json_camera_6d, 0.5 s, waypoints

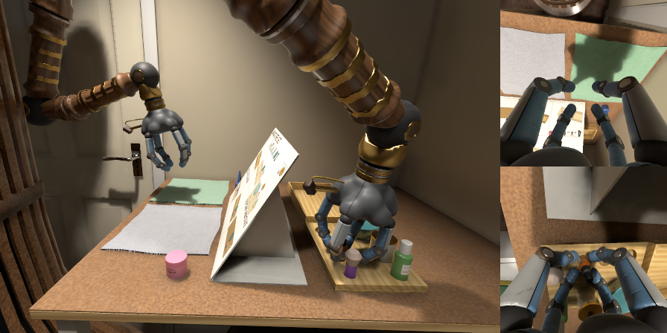R 201 180 524, -13 89 43, 68 -23 69, 34, tips 0 -26 179, 27 0 179, 0 27 179, -26 0 179. L -253 -14 811, 24 93 29, -76 -1 65, 52, tips 0 36 179, 36 0 179, 0 -36 179, -35 0 179. Base. Camera 349, 4 -96 -27
{"right": {"position": [0.201, 0.180, 0.524], "rotation": [-0.720, -0.386, 0.577, 0.681, -0.231, 0.695], "gripper": 0.034, "thumb": [0.000, -0.026, 0.179], "index": [0.027, 0.000, 0.179], "middle": [0.000, 0.027, 0.179], "ring": [-0.026, 0.000, 0.179]}, "left": {"position": [-0.253, -0.014, 0.811], "rotation": [-0.602, 0.376, -0.705, -0.763, -0.008, 0.647], "gripper": 0.052, "thumb": [0.000, 0.036, 0.179], "index": [0.036, 0.000, 0.179], "middle": [0.000, -0.036, 0.179], "ring": [-0.035, 0.000, 0.179]}, "base": [0.000, 0.000, 0.000]}

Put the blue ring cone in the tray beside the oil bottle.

{"right": {"position": [0.211, 0.117, 0.512], "rotation": [-0.719, -0.383, 0.580, 0.680, -0.220, 0.699], "gripper": 0.034, "thumb": [0.000, -0.025, 0.179], "index": [0.027, 0.000, 0.179], "middle": [0.000, 0.026, 0.179], "ring": [-0.025, 0.000, 0.179]}, "left": {"position": [-0.253, -0.014, 0.810], "rotation": [-0.602, 0.375, -0.705, -0.763, -0.008, 0.647], "gripper": 0.052, "thumb": [0.000, 0.036, 0.179], "index": [0.036, 0.000, 0.179], "middle": [0.000, -0.036, 0.179], "ring": [-0.036, 0.000, 0.179]}, "base": [0.000, 0.000, 0.000]}
